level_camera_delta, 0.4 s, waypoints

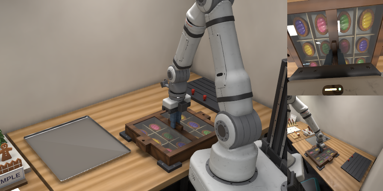R 137 801 1303, -1 100 0, 79 0 62, 14. Base. Camera 869, 1 46 89, 100 -1 0

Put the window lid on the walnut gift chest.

R500506500500500500487 B500500500
